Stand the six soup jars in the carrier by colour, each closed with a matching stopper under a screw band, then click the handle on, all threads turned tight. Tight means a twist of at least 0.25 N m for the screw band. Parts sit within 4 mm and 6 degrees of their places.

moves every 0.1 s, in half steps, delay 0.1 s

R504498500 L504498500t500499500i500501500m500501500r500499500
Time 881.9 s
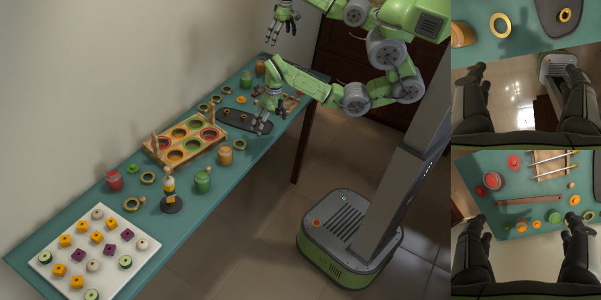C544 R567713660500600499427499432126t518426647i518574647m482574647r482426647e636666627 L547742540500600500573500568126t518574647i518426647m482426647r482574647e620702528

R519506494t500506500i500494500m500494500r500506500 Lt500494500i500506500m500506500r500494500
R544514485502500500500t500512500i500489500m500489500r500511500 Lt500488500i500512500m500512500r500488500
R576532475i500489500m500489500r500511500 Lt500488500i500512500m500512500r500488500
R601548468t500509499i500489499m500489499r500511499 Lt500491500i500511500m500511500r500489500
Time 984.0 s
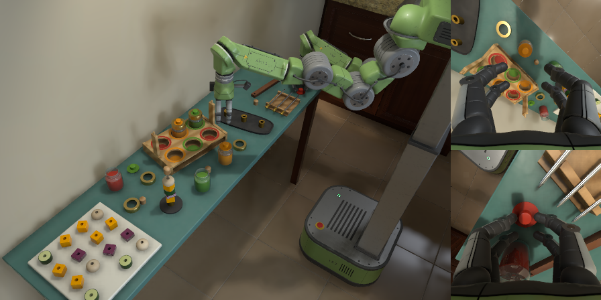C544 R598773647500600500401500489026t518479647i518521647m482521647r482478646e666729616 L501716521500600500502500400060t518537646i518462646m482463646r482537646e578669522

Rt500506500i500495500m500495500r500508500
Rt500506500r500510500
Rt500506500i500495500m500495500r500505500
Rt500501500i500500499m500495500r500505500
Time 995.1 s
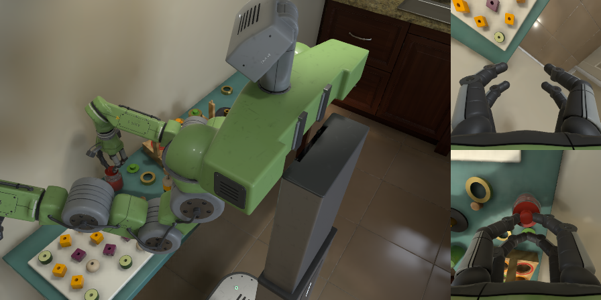C544 R404752489500600500415500553015t518486646i518517646m482506643r482496643e480701475 L352716380500600500502500400060t518537646i518462646m482463646r482537646e428669381

R510546499t501523489i500466481m500477486r500522486
R512556499t501525487i500465481m500476485r500524485
R512554499t501526486i500463479m500474483r500526483
R512554499t501527485i500458476m500470480r500529480
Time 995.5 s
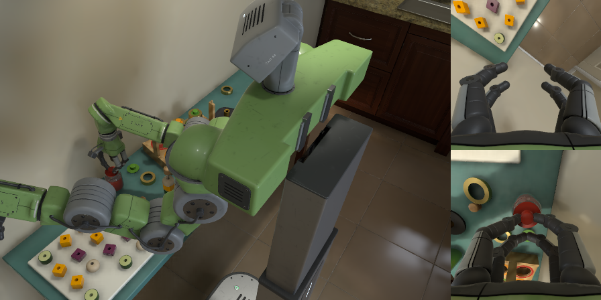C544 R405754489497600499415498553014t518488645i518518645m482506643r482496643e481702475 L353716380499600500502500400060t518537646i518462646m482463646r482537646e428669381

Rt501529483i500455472m500467476r500532476
Rt500531482i500453470m500465474r500534474
R510548499t500524488i500462480m500472482r500527482
R508524501t500508497i500486496m500490495r500510495
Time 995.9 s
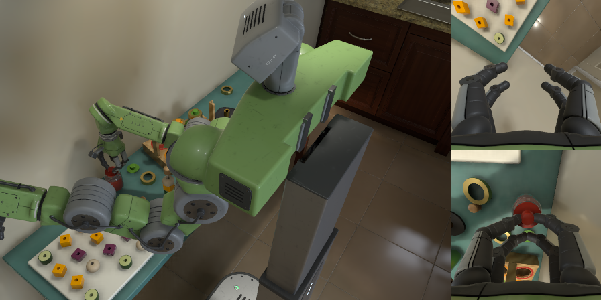C544 R405754489496600499415498553014t518488644i518518645m482506643r482497642e481703475 L353716380499600500502500400060t518537646i518462646m482463646r482537646e427669381

R504500502t500499500i500500501m500501500r500499500
R502494500t500498500i500501501m500501500r500499500
R504490500t500499500i500502501m500501500r500498500
R510468501502496498500t500499499i500503500m500501499
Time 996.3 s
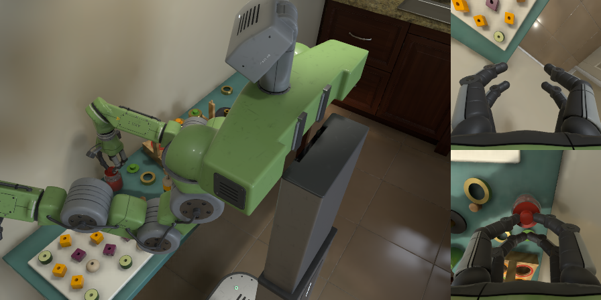C544 R404754489500600499415500553018t518485645i518519645m482509644r482495643e480702475 L351717380500600500502500400060t518537646i518462646m482463646r482537646e427669381

R519444504502488500500t500499500i500503500m500502500r500498500
R534444518502454500500t500498500m500503500r500497500
R551466536502420498500t500497501m500508502r500489502
R548498551500400498500t500497502i500500501m500509503r500488503e533494520
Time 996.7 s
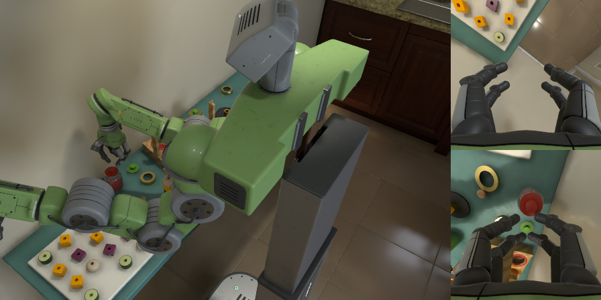C544 R408745491500600500406499534023t518483645i518522646m482511644r482492643e482701475 L352716380500600500502500400060t518537646i518462646m482463646r482537646e428669381

R537524556500396496500t501497502i500499501m500509503r500489503
R517546562500394496500t501497501r500493502
R503560562500398498500
R490560554502414504500t500499500m500502500
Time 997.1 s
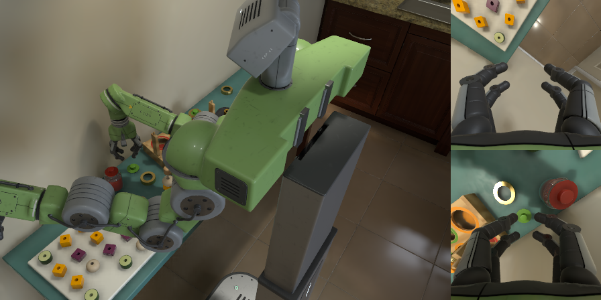C544 R414751503501600500407501462026t519479646i518522647m482520647r482480646e487700480 L352716380500600500502500400060t518537646i518462646m482463646r482537646e428668381

R489556542507436507500
R493542525507462507500r500499500
R497524512505482505500
R500510504
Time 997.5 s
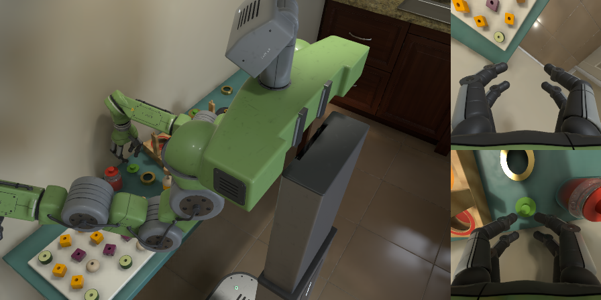C544 R412761510497600503429500429026t519479646i518521647m482521647r482479646e487702483 L351716380500600500502500400060t518537646i518462646m482463646r482537646e428668381

R502504502
R504502500
hold
hold
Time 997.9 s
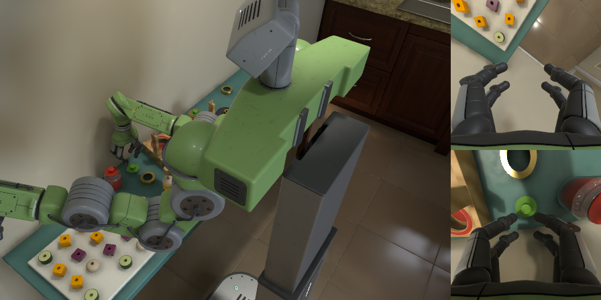C544 R411762511496600503430500428026t519479646i518521647m482521647r482479646e487703483 L352716380500600500502500400060t518537646i518462646m482463646r482537646e428668381

hold
R502522500
R502544500498500500500
R502548500
R500532500
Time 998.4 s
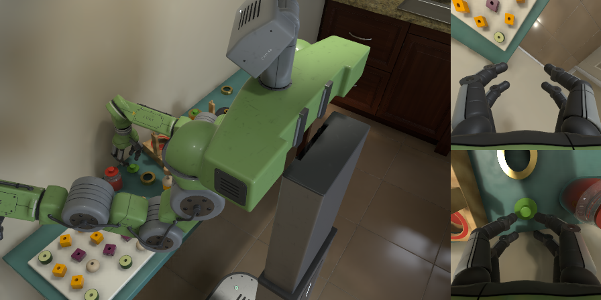C544 R411767510497600503430500428026t519479646i518521647m482521647r482479646e487704483 L352716380500600500502500400060t518537646i518462646m482463646r482537646e428668381

R502522500
R504516500
hold
hold
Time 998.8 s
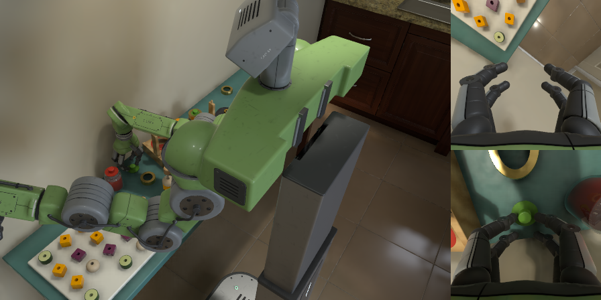C544 R411773511496600502430499429026t519479646i518521647m482521647r482479646e487705483 L351716380500600500502500400060t518537646i518462646m482463646r482537646e428668381

hold
hold
Rt500505500i500495500m500495500r500505500
Rt500510500m500490500r500510500
Rt500505500m500495500r500505500
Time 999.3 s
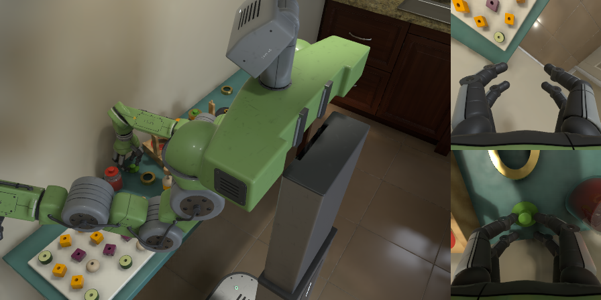C544 R411773511496600502430499429022t519481646i518520647m482520647r482480647e487705483 L352716380500600500502500400060t518537646i518462646m482463646r482537646e428668381

Rt500498500i500498500m500495500r500505500
Rt500506498i500489497m500492497r500508497
Rt500520491i500472487m500474487r500525487
Rt500532482i500460475m500462474r500538474
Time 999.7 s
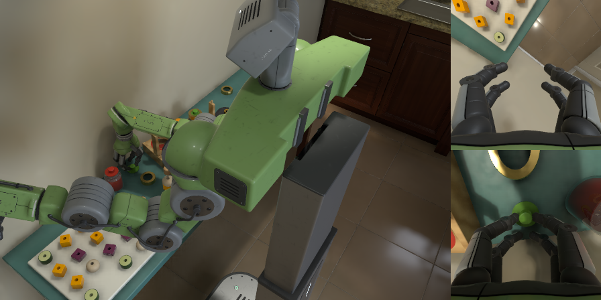C544 R411773511496600502430499429017t519484647i518517647m482511645r482489645e487705483 L352716380500600500502500400060t518537646i518462646m482463646r482537646e428668381

Rt500533480i500457471m500466475r500534475
Rt500531482i500458473m500469478r500531478
Rt500529483i500459474m500471480r500530480
Rt500529484i500459475m500471481r500529481
Ri500460475
R504486500t500528484m500472481
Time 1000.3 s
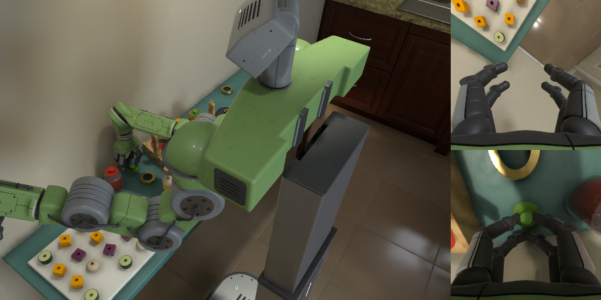C544 R411773511496600502430499429014t519486646i518516646m482505642r482495642e487705483 L352716380500600500502500400060t518537646i518462646m482463646r482537646e428668381

R504462500
R507436491498496498500t500528485i500461476m500472482r500528482
R515414476495488493500
R523410455495478491500
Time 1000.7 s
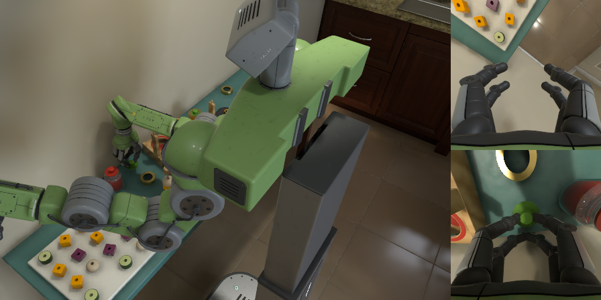C544 R412764509497600501431499427014t519486646i518516646m482505642r482495642e487704483 L351716380500600500502500400060t518537646i518462646m482463646r482537646e428668381

R526416434497470494500
R522434417500464498500t500527486i500462478m500473483r500527483
R515446404500458498500r500526483
R500462397500452498500t500526486m500474483
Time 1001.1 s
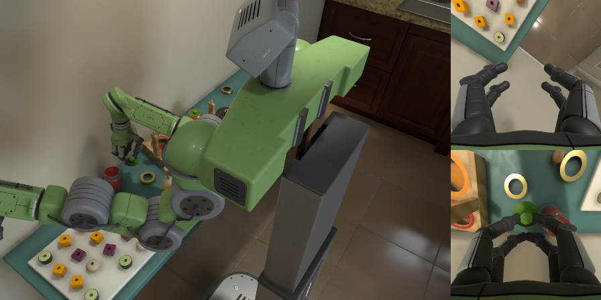C544 R416749495499600500449500414014t519486646i518516646m482505643r482495642e490702478 L352716380500600500502500400060t518537646i518462646m482463646r482537646e428668381

R484474397500450498500
R473486407500456498500
R467494423500464498500
R476500450498476500500
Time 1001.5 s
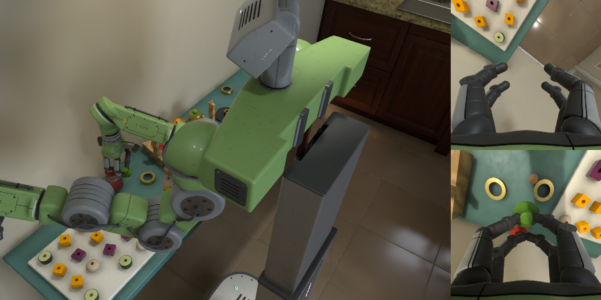C544 R412744475500600500479500402014t519486646i518516646m482505643r482495642e488698469 L352716380500600500502500400060t518537646i518462646m482463646r482537646e428668381

R489500477t500526487i500463479m500475484r500525484
R502498496
hold
hold
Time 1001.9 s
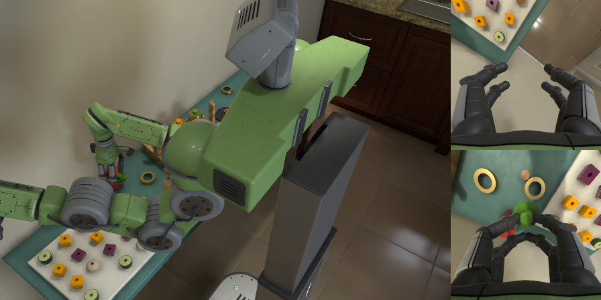C544 R409744471500600500486500401014t519486646i518516646m482505643r482495642e485697466 L351716380500600500502500400060t518537646i518462646m482463646r482537646e428668381

B499497500
Rt500525487i500464480m500476485r500524485 B495489500
B488478500
Ri500465480 B482466500
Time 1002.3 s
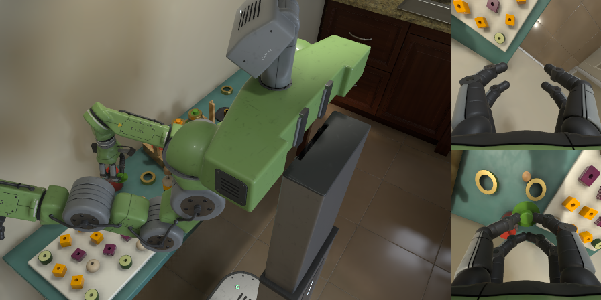C544 R410745471501600500486500401014t519486646i518516646m482505643r482495642e487697467 L353717381500600500502500400060t518537646i518462646m482463646r482537646e430668382

B477456500
B473448500
B471443500
B470440500
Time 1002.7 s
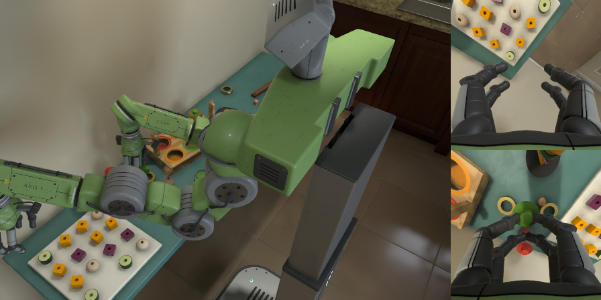C544 R431744482500600499486499401014t519486646i518516646m482505643r482495642e504697476 L373716392500600500502500400060t518537646i518462646m482463646r482537646e447668391

B470440500
B471444500
B474450500
B478457500
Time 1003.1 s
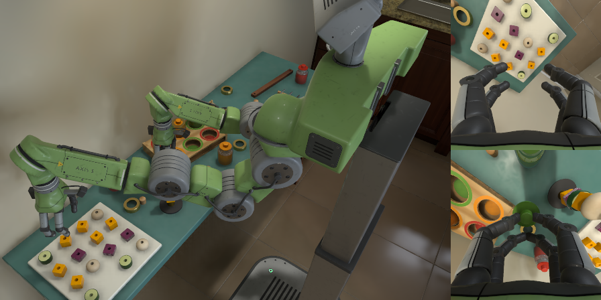C544 R454744495500600499486499401014t519486646i518516646m482505643r482495642e527697489 L397716404500600500502500400060t518537646i518462646m482463646r482537646e470668404

B483466500
B489478500
B495490500
hold
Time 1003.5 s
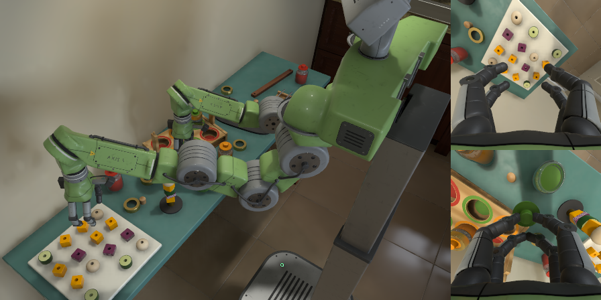C544 R467744502500600499486499401014t519486646i518516646m482505643r482495642e542697496 L410715411499600500502500400060t518537646i518462646m482463646r482537646e484668411

hold
hold
hold
hold
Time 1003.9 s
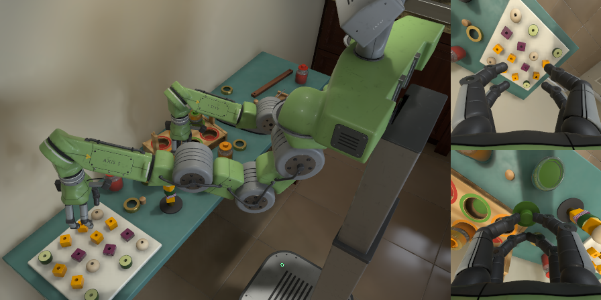C544 R465745500500600500486500401014t519486646i518516646m482505643r482495642e542697497 L407717410500600500502500400060t518537646i518462646m482463646r482537646e485668411

hold
hold
hold
hold
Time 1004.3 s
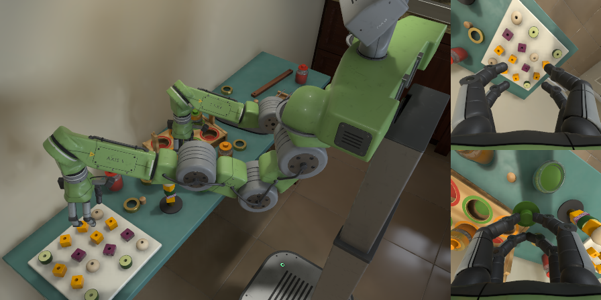C544 R467744501500600499486499401014t519486646i518516646m482505643r482495642e542697497 L409716411500600500502500400060t518537646i518462646m482463646r482537646e485668412

hold
R514488482
R524478463
R532480444
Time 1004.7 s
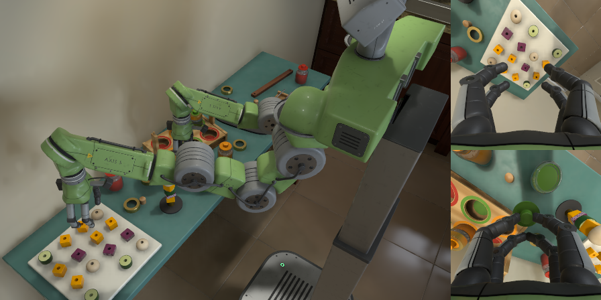C544 R467743499500600499486499401014t519486646i518516646m482505643r482495642e543697496 L408716410500600500502500400060t518537646i518462646m482463646r482537646e485668411

R531490440502498500500
R525498453
R515500472
R507502489
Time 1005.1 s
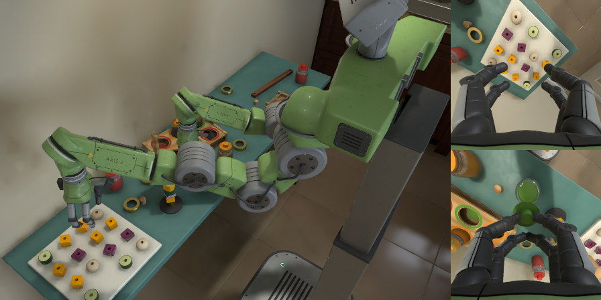C544 R472741488500600501487501401014t519486646i518516646m482505643r482495642e547698491 L409716410500600500502500400060t518537646i518462646m482463646r482537646e485668412

R504502498
hold
hold
hold
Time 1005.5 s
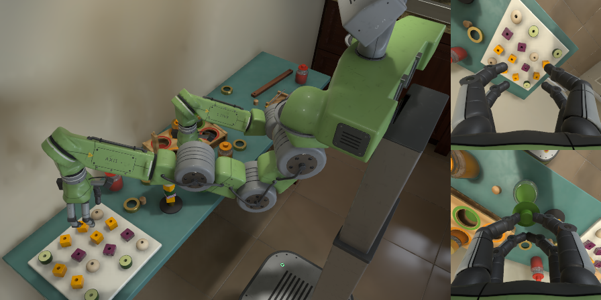C544 R472742487500600500487500401014t519486646i518516646m482505643r482495642e548699490 L409716411500600500502500400060t518537646i518462646m482463646r482537646e485668412

R504498500
R506500499t499524488i501465480
R520510498i501465480
R534520496498500500500i501465480
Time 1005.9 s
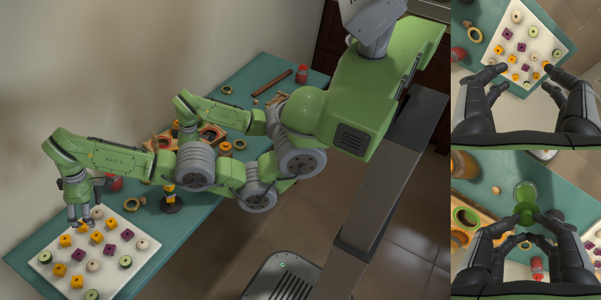C544 R473742487500600500487500401014t518486646i518516646m482505643r482495642e548699490 L409716410500600500502500400060t518537646i518462646m482463646r482537646e485668412

R538528498i501465480
R530528498
R518528498
R508530499
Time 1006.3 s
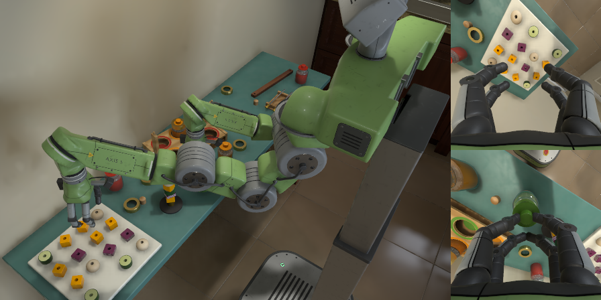C544 R479748486500600499487499401014t518486646i518516646m482505643r482495642e554704491 L409716410500600500502500400060t518537646i518462646m482463646r482537646e485668412

R502526500
R502520502
R504522500
R508532499
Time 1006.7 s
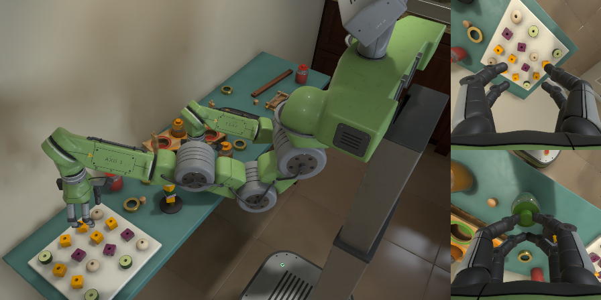C544 R479753486500600499487499401014t518485646i518516646m482505643r482495642e555707491 L409716410500600500502500400060t518537646i518462646m482463646r482537646e485668412

R510546499t501526487i501465481
R512558501t501528485i500464480m500474483r500526483
R512556501t501531484i500461477m500471480r500529480
Rt500532482i500457473m500467476r500533476
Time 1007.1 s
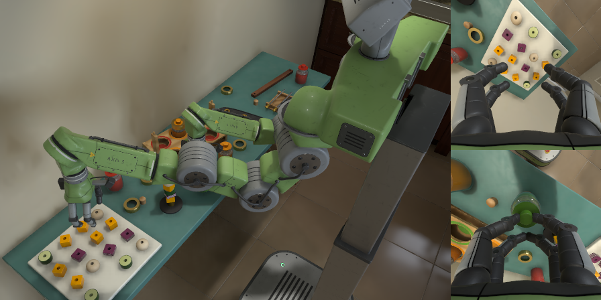C544 R479754486499600500487500401014t518485645i518516645m482505643r482495642e554708491 L410716410499600500502500400060t518537646i518462646m482463646r482537646e485668412

Rt500533481i500456471m500466474r500534474
Rt500533481
hold
hold
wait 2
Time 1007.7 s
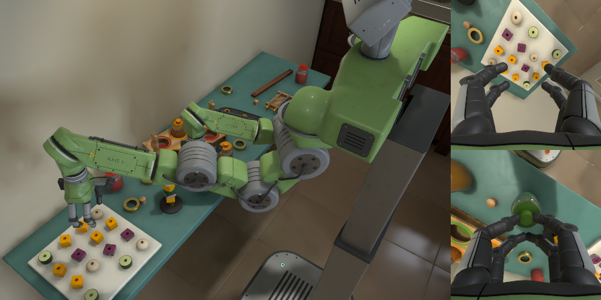C544 R479754486500600500487500401014t518486644i518516644m482505642r482496642e554708491 L409716410499600500502500400060t518537646i518462646m482463646r482537646e485669412

hold
hold
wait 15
R510524501t500525488i500464481m500473482r500527482 L503518526500490500500e503522510
R506500501t500509497i500486496m500490495r500510495 L510536551500480498500e509542521
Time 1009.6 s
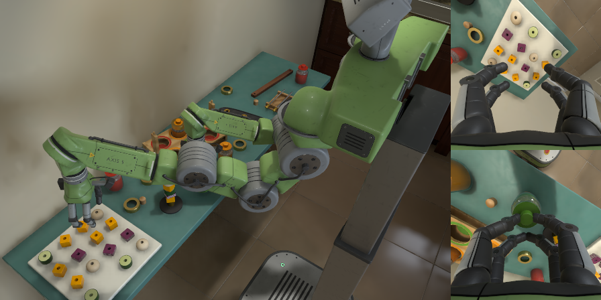C544 R479754486500600500487500401014t518487644i518516644m482505642r482495642e554708491 L409716410499600500503500400060t518537646i518462646m482463646r482537646e485668412

R504494502t500499500i500500501m500500501r500500501 L517562577500472498500e516554532
R506490503i500501500m500501500r500499500 L525574592500466500500e523550538
R511468511t500499499i500501500m500501500r500499500 L532582597500462502500e525554539
R517444522t500499499i500501499m500501499r500499499e500484504 L531584595500462502500e521546540
